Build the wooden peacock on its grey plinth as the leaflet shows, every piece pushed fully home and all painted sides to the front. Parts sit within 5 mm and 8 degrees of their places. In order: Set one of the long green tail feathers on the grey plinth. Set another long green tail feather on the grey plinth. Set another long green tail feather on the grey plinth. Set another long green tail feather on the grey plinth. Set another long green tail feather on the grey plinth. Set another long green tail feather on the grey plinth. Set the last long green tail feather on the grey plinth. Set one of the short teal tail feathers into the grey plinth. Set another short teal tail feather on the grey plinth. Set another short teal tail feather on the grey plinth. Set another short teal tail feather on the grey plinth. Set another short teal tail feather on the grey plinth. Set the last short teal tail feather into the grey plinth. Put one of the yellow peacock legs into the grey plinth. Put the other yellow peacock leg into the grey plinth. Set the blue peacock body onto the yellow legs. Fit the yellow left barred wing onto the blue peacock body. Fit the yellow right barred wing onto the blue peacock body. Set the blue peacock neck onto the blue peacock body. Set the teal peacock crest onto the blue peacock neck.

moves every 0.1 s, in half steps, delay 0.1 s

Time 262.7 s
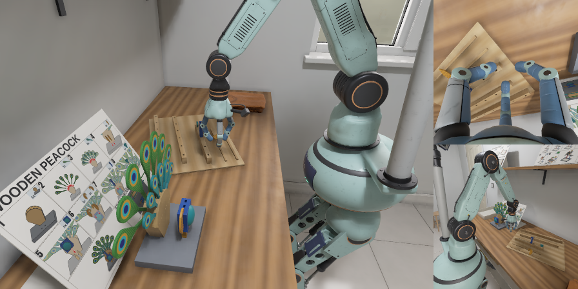C531 R505610451499600499422499437039t500473647i524513646m476513647e560480446

R527522625502468499500
R526522624502468499500
R522524623502470501500
R502534620502470501500
R478544608502474501500
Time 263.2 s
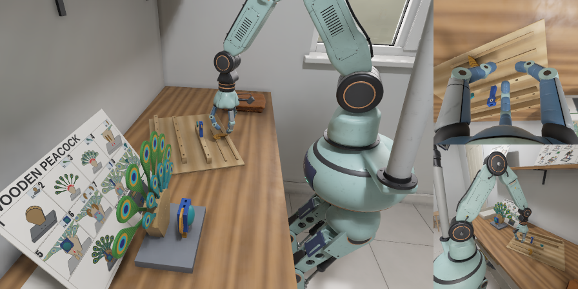C531 R512616484499600499444499417039t500473647i524513646m476513647e556486461

R469548585502480499500
R473544555502488499500
R483528528502494501500
hold
hold
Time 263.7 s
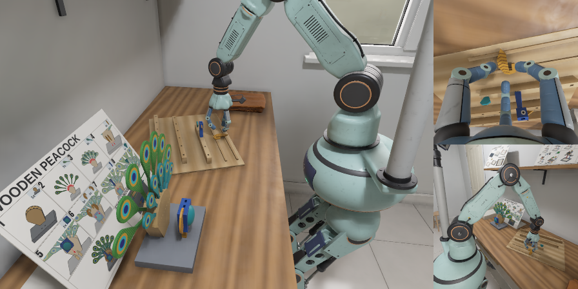C531 R506626501500600499455499410039t500473647i524513646m476513647e549495470

R499500498502500501500
hold
Rt500495500i495497500m494504500
Ri495498501
Ri495497501m494504500
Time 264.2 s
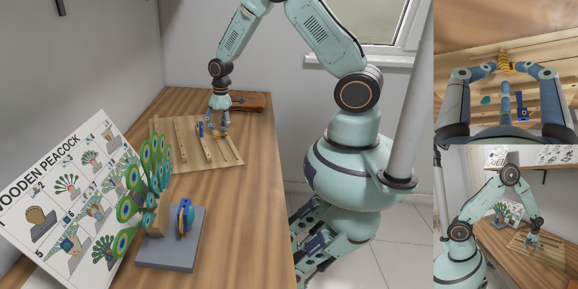C531 R506626501500600500455500410041t500470647i522512647m474515647e549495470

Rt500499500i496498500m495503500
hold
hold
hold
hold
hold
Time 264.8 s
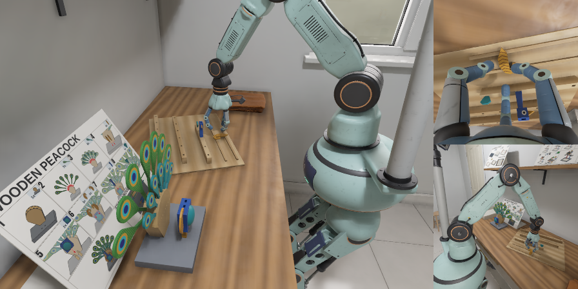C531 R506626501500600500455500410044t500468647i517510647m467519647e549495470

hold
R502510501
R504520501501500502500
R502528501
R500530500
R500524500
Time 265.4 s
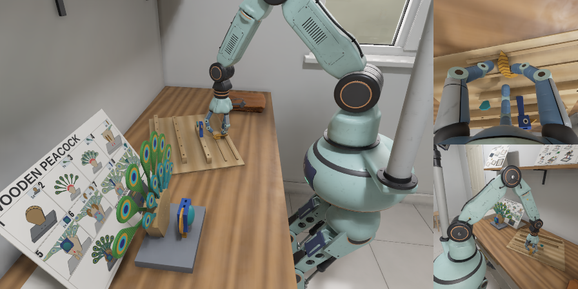C531 R507632501499600501455500410044t500468647i517510647m467519647e547498472

R500516500
hold
hold
R500500500
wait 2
R500504500
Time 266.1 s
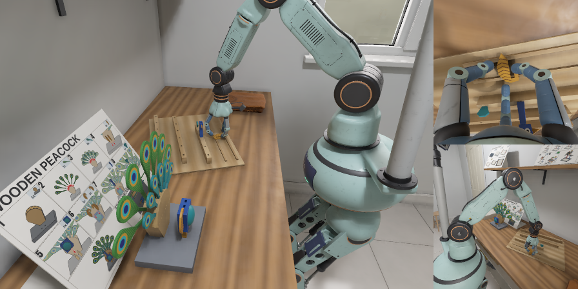C531 R507634501499600501455500410044t500468647i517510647m467519647e546499472

R500508500
R500508500
R500506500
R500500500
hold
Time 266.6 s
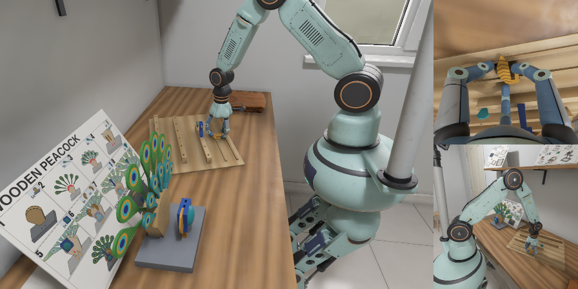C531 R507635501499600501455500410044t500468647i517510647m467519647e545500472

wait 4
Rt500504500i496498500m504498500
Rt500505500i495497500m505497500
Rt500505500i495497500m505497500
R500502500t500505500i495497500m505497500
Rt500505500i495497500m505497500
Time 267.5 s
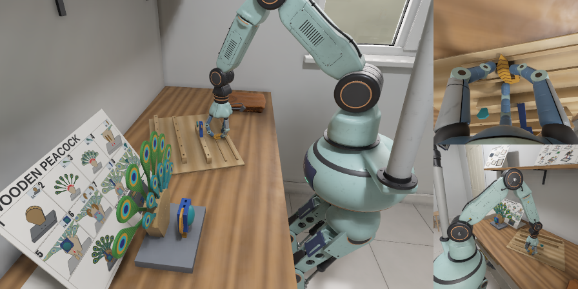C531 R507635501499600501455500410033t500473647i513507647m472516647e545500472

Rt500501500i498499499m501499499
Rt500503499i494497497m505497498
Rt500505498i492495495m508496497
Rt500506498
hold
R500502500
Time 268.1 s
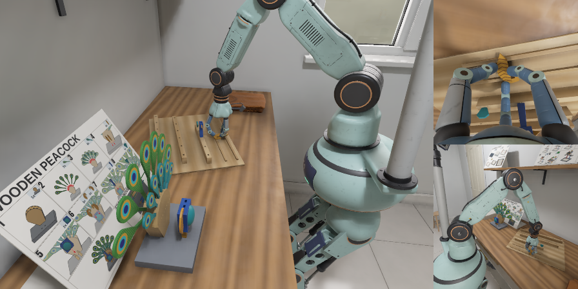C531 R507634501499600501455500410024t500478646i509506646m476513646e545499472

hold
hold
R500500500
R500498500
R500494500
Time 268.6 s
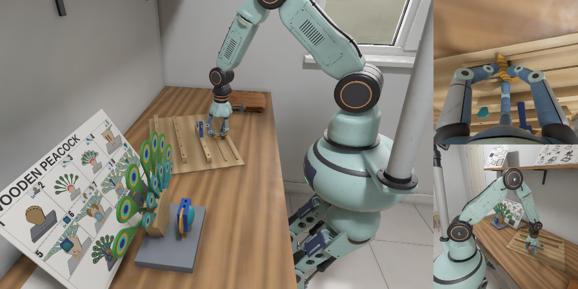C531 R507634501499600501455500411023t500478646i509505646m477513646e545499472

R500488500
R500482500
R500478500
R500470500
R500462500
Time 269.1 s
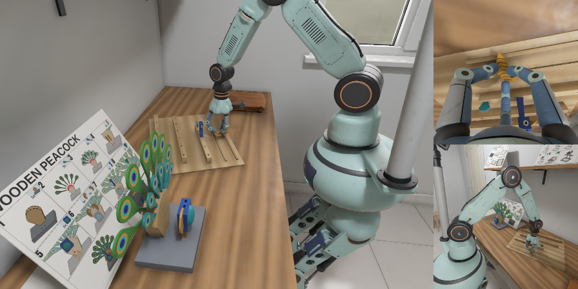C531 R507629501499600501455500411023t500478646i509505646m477513646e548496471

R505466497500506500500
R510478495500514500500
R520490487498530499500
R530498478498546499500
R531500474501556498500
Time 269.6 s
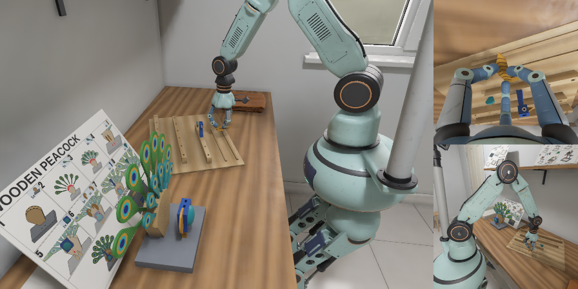C531 R511624498499600500437499422023t500478646i509505646m477513646e552491468

R528500471501562498500
R521500471500564500500
R519500472500566500500
R514500473501564498500
R510500474499566498500
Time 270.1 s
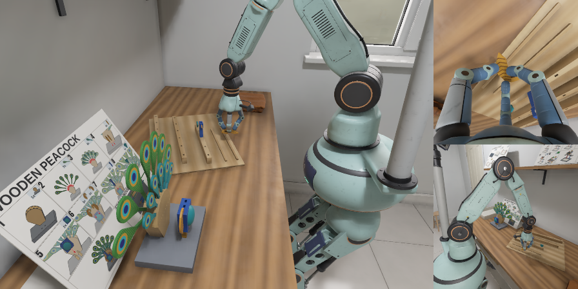C531 R517624490500600501404500472023t500478646i509505646m477513646e555488464

R504500474498566499500
R501500475500566500500
R495500475500564500500
R489502474500564500500
R484502476500566500500
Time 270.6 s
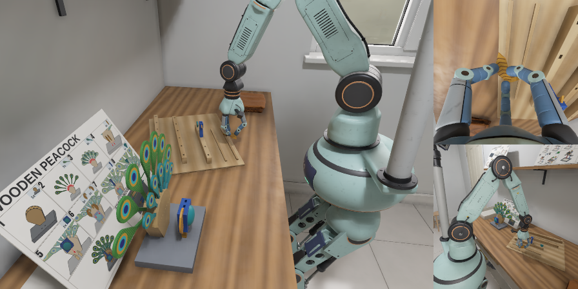C531 R516624483500600501405500532023t500478646i509505646m477513646e554487461

R482500478500566500500
R477500479500566500500
R471500477500566500500
R465502477500566500500
R461502478500564500500
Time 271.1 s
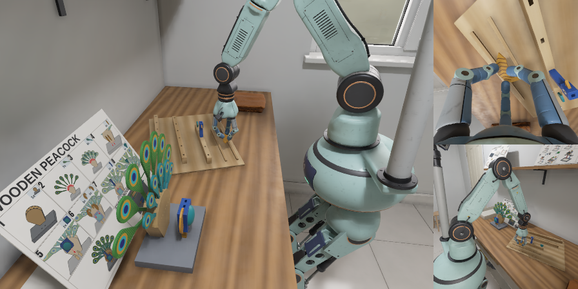C531 R509624477500600500442500581023t500478646i509505646m477513646e551488458

R456502481500566500500
R453500482500566500500
R449502483500562500500
R446504484500558500500
R456512487499544502500
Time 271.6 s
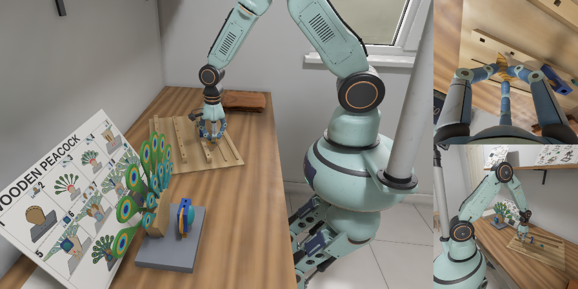C531 R496625472501600500497500600023t500478646i509505646m477513646e545493455

R471520491499528502500
R487516496500514500500
hold
R500500500499500502500
hold
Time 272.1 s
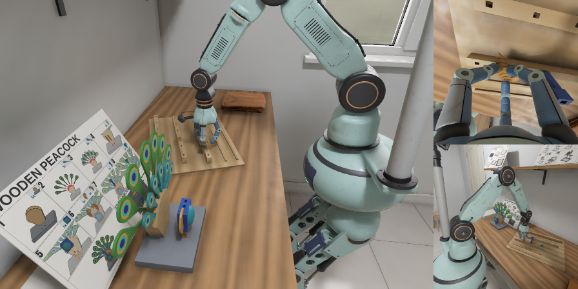C531 R492627471500600499510501599023t500478646i509505646m477513646e542496455

hold
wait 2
R499502502498504499500
R501506502498510499500
R503508505496512499500
R503506505496510499500
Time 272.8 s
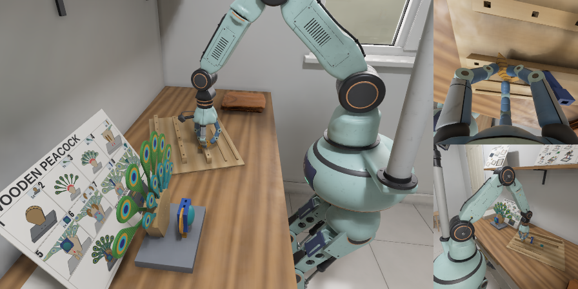C531 R492628471500600498515502599023t500478646i509505646m477513646e541497456

R501504502498506501500
hold
R500500500500500500500
hold
Rt500498500i502501500m498501500
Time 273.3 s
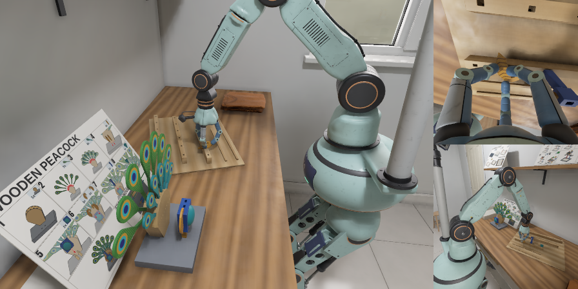C531 R493629472500600496519503598023t500478646i509505646m477513646e541497457

Rt500498499
Rt500498499
Rt500497500i502501500m498502500
Rt500495501i502501500m497502500
Rt500494502i502501500m497502501
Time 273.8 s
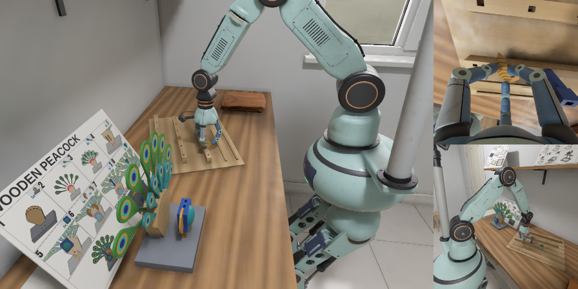C531 R493629472500600496518503598028t500475645i511506646m475514646e541497457

Rt500495501i502502500m496502501
Ri502502501m496502501
Rt500498500i503502500
Ri503502501m497502500
Rm497502500
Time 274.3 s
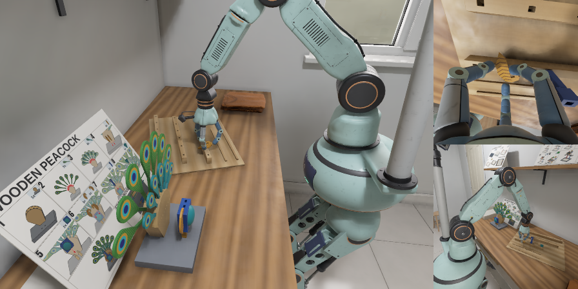C531 R493629472500600496518503598040t500468647i515509646m469518647e541497457

Ri502501501
hold
R500498500t500506500m505497500
R500484500t500512500m510494500
R500466500t500512500m510494500
R504440501497504503500t500505500m511494500
R508422502491512510500t500501499i498499499m502499499
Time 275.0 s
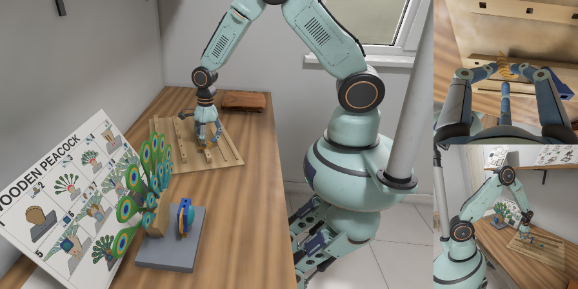C531 R493624472500600496519504598028t500479647i516509647m476513647e546493456

R513418506480522517500t500505498i494497497m505497498
R520428510472530525500t500501500i499500500m501499500
R522442511468534530500t500503499i497498498m506497498
R524454511466538531500t500503499i496498498m506497498
R524472509464540531500m506497498
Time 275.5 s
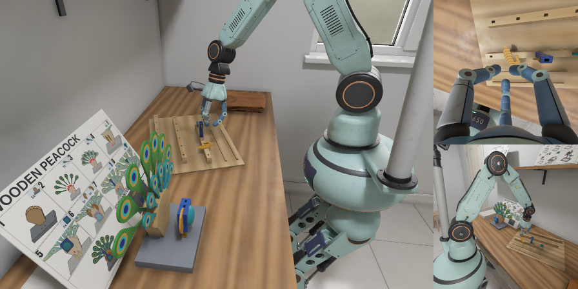C531 R497604473475594477538531587019t500482645i513507645m483510645e563480458

R524486509465540533500
R522500509465538533500t500498501i504502502m497501502
R523514507465538533500t500496502i507504503m497502503
R523530507465540533500
R522544509465540533500
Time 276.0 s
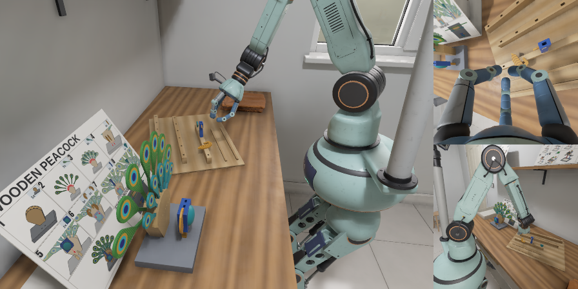C531 R502603475439571465549569554019t500482646i514508646m484509646e565483469

R522562509467540534500
R521576508468538532500
R511594505471534529500
R500600500479526523500
R495582496488516513500
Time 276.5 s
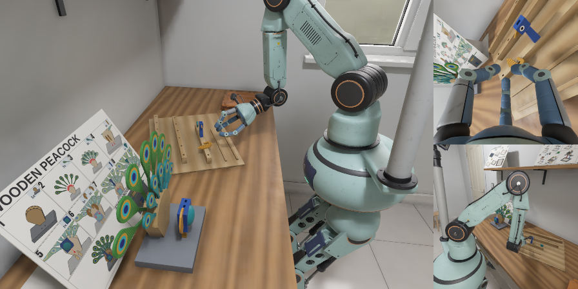C531 R506622477412540474537592514022t500481646i516510646m484510647e549516496

R493550496494508507500
R495522496
hold
hold
hold
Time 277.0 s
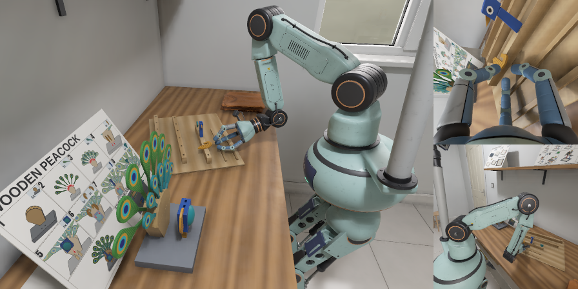C531 R505632477409534477533594508022t500481646i516510646m484510647e545526499

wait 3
R494504498
R487508496499502502500
R483508495501502502500
R481506494
R479504494
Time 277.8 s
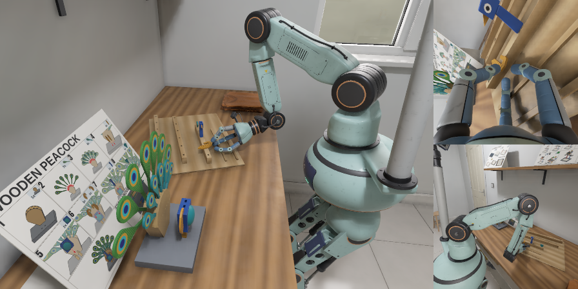C531 R501633476408533478532594508022t500481646i516510646m484510647e542528496

R476502495
R480500496
R486500498
hold
hold
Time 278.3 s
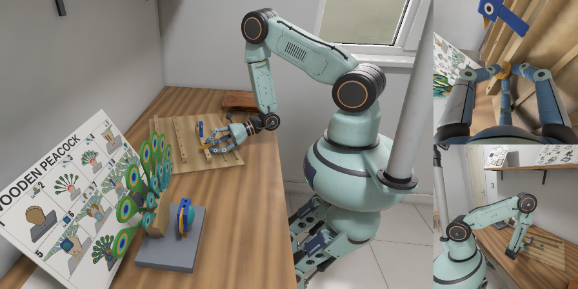C531 R497633475408533478532594508022t500481646i516510646m484510647e539527493

hold
Rt500505500i496498500m505497500
hold
Rt500505500i496497500m505497500
Rt500505500i496497500m505497500
Rt500501500i496497500m505497500
Rt500499500i496497500m505497500
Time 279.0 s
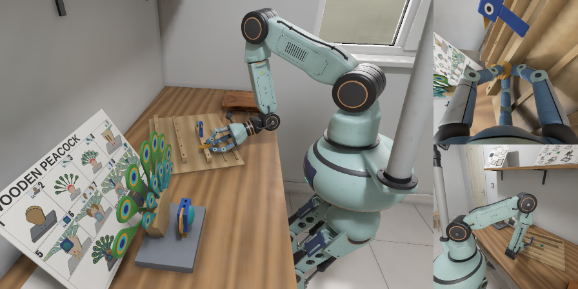C531 R497633475408533478532594508010t500486647i512507647m489507647e539527493

Ri495497500m506496499
Rt500500499i495497500
Ri495497499
Rt500505498i495497497m505497497
Rt500512495i488493491m513492491
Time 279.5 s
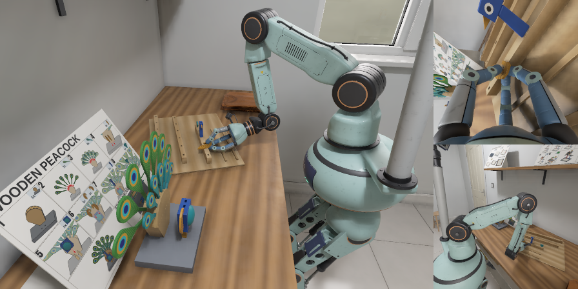C531 R497633475408533478532594508005t500484647i507504648m494504648e539528493

Rt500517492i482490486m520489485
Rt500517491i481489485m521488484
hold
Rm520489485
hold
R500500500
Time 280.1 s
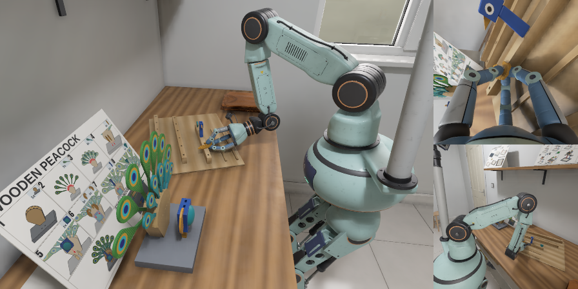C531 R497633475408533478532594508001t500487646i506503646m495503646e539528493

R500498500
R500492500
R500488500i482490487
R502486501
R502482501
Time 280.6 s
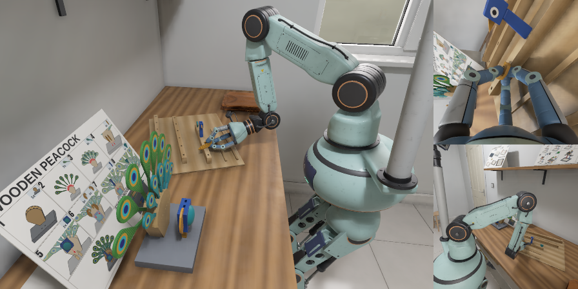C531 R497631475408533478532594508001t500487646i506503645m495502646e540525493

R504470501
R508454502
R511448497502498501500
R512452487508490502500
R512462468515478506500
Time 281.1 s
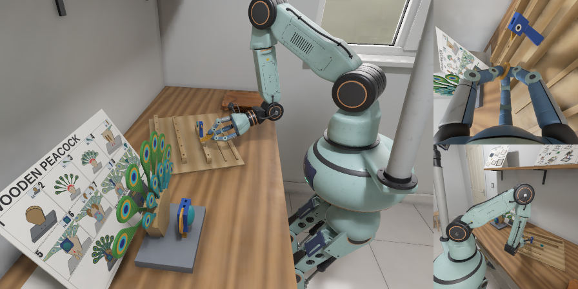C531 R500620474409534476532594512001t500487646i506503645m495502646e545513490

R512472445524464509500
R511478428533454510500
R508482423535450510500
R504480422534448512500
R503480421534448512500
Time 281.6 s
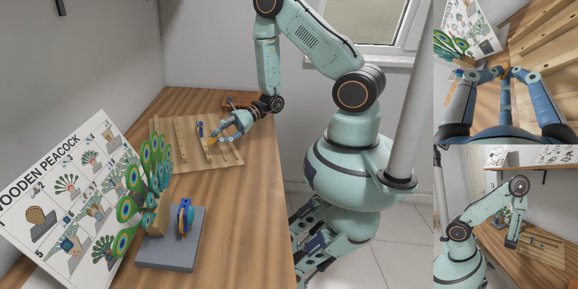C531 R503614455420536452511587547001t500487646i506503645m495502646e546505482

R499480420536448511500
R495478419536446511500
R492478422536448511500
R490480422536448511500
R488480421536448511500
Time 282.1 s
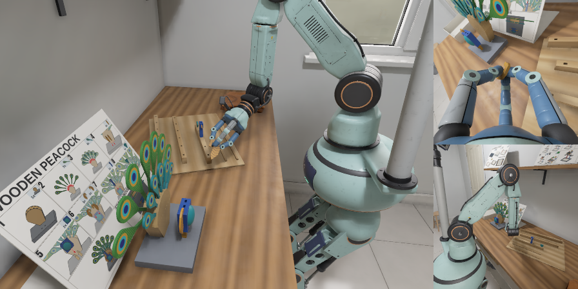C531 R502608432444549433473565571001t500487646i506503645m495502646e549492464

R484478420536448511500
R482478421536448511500
R479480423535450510500
R475478422536448511500
R473478423536448511500
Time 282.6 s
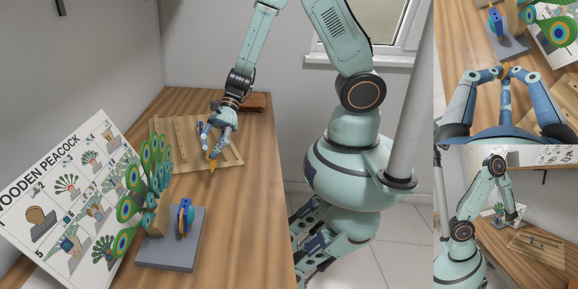C531 R497603410471569433433535565001t500487646i506503645m495502646e555483446

R469478422535450510500
R467480421535450510500
R465480421536450511500
R463480422536450511500
R462492426533452510500
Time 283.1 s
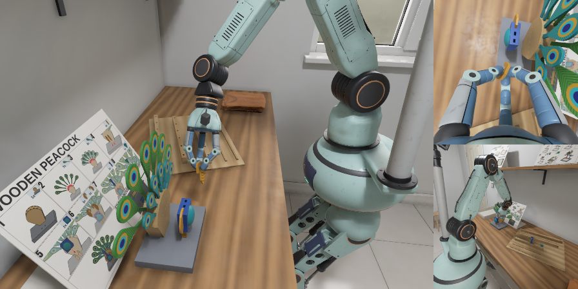C531 R489598389491587452406509534001t500487646i506503645m495502646e555483432

R464514437529458509500
R472530454521470508500
R486532477511484505500
R496524493
R499510498
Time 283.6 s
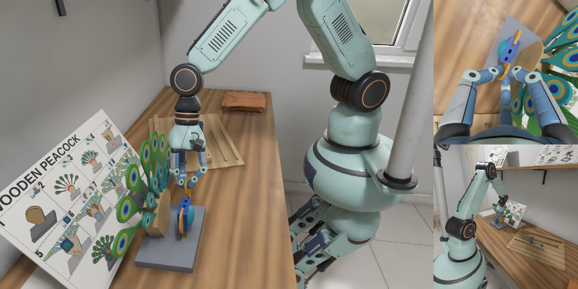C531 R483604379496594466401500512001t500487646i506503645m495502646e548490423

R500502500500500500500
hold
hold
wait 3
R501502498502500501500
R499506496503498503500
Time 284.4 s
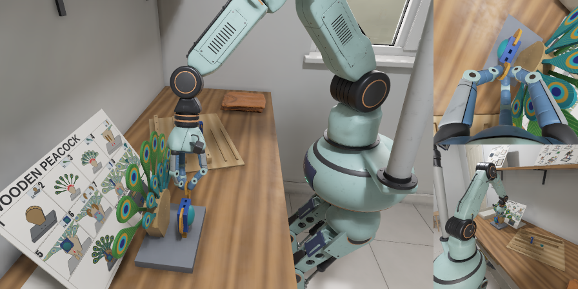C531 R483604379496594466401500512001t500487646i506503645m495502646e548490423

R498508491505498506500
R500508492505498506500
R500508492505498506500
R500510494505498504500
R499510496503498503500
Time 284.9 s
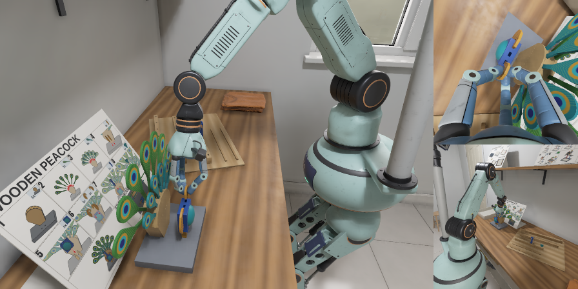C531 R483607377492595470401495510001t500487646i506502645m495502646e548491421

R498510499
R499510502
R499510502
R500510500
R500510500
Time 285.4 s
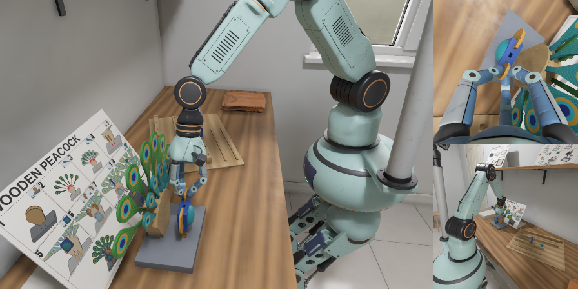C531 R483609377492595470401494509000t500487646i506503645m495502646e547492420

R500500500
hold
hold
hold
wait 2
R500496500
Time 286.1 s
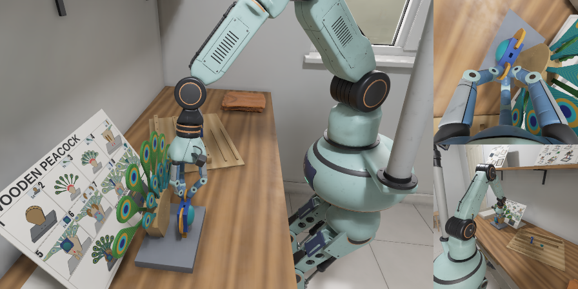C531 R483609377492595470401494509000t500487646i506503645m495503646e547492420

R500492500
R500492500
hold
hold
hold
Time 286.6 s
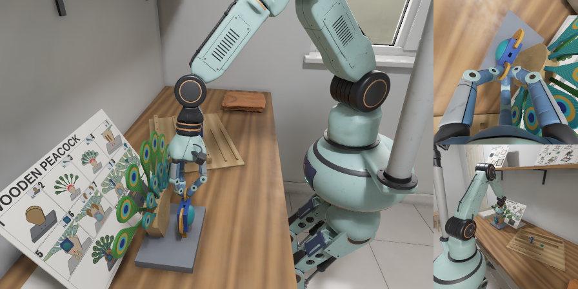C531 R483608377492595470401494509000t500487646i506503645m495503646e547491420

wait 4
R501500498
R501502498502500499500
R500506500
R500508500
R500508500
R500508500
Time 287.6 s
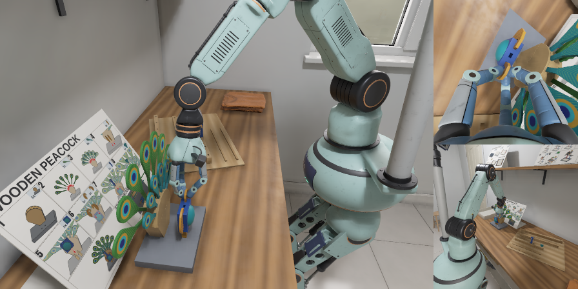C531 R483609377492596472401495509000t500487646i506503645m495503646e547492420

R500510500
R500500500
hold
hold
hold
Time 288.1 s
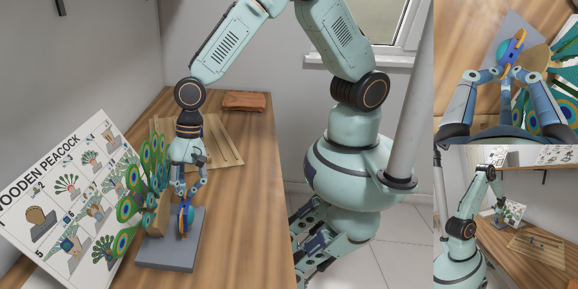C531 R483609377492596471401495509000t500487646i506503645m495503646e547492420

hold
hold
R499496502
R499492502
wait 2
R500500500
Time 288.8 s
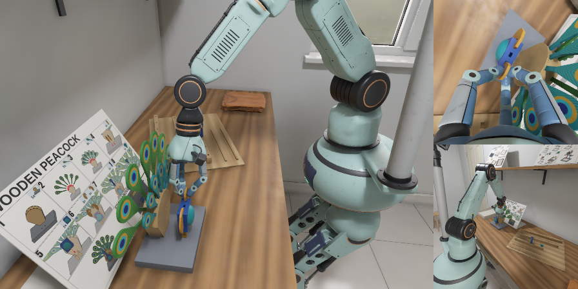C531 R483608377492596471401495509000t500487646i506503645m495503646e547491420

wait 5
R499500498
R499500498502500499500
R498504499
R499506502
R500508500
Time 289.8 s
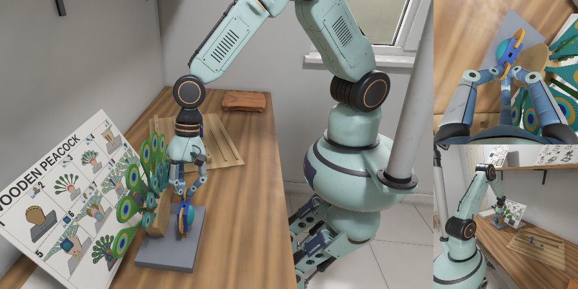C531 R482609377493596473401495509000t500487646i506503645m495503646e547492420

R500508500
R500508500
R500500500
hold
hold
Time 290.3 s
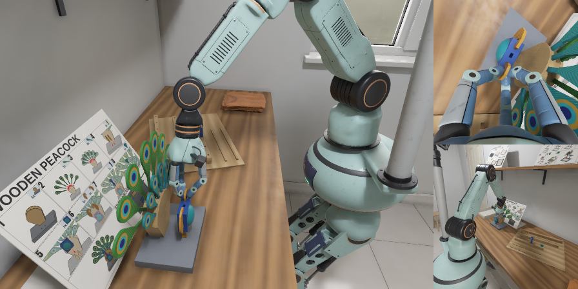C531 R482609377493596472401495509000t500487646i506503645m495503646e547492420

hold
hold
hold
R500496500
R500492500
hold
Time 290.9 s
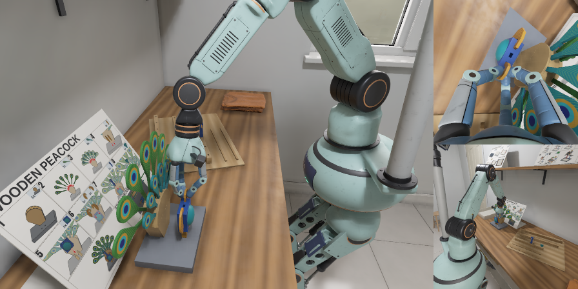C531 R482608377493596473401495509000t500487646i506503645m495503646e547492420

R500498500
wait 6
R502500499498498499500
hold
R500504500
R498506499
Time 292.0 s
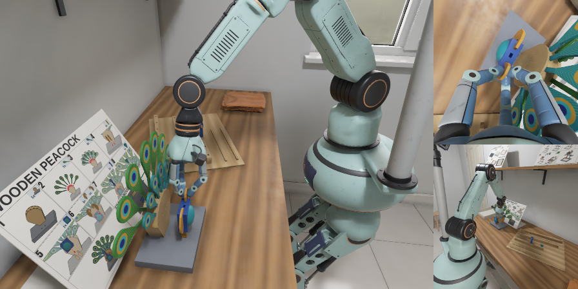C531 R483608377493596472400496509000t500487646i506503645m495503646e547492420

R500508500
R500508500
R500508500
R500500500
hold
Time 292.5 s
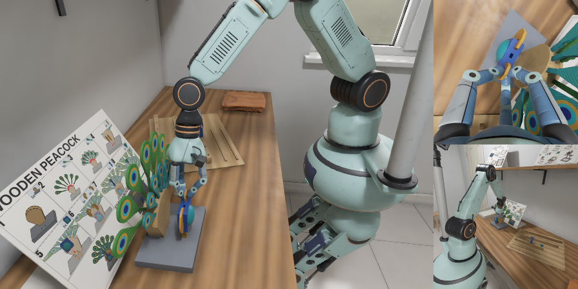C531 R483609377493596472400496508000t500487646i506503645m495503646e546492420

hold
hold
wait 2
R500496500
R500492500
R500492500
